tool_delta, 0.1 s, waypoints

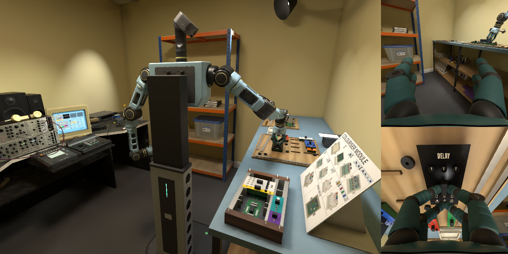R 608 499 1274, 11 97 23, -90 0 44, 6, tips 19 -11 130, 19 10 131, -19 5 130, -19 -4 130. L -217 554 1368, 85 -10 52, 51 -4 -86, 112, tips 19 66 131, 19 -66 131, -19 -66 131, -19 66 131. Base. Camera 1401, -1 28 96, 100 2 0

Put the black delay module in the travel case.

R510494451504500515494t500521488i500468479m500472481r500529479 L500500499500500500500 B500500500
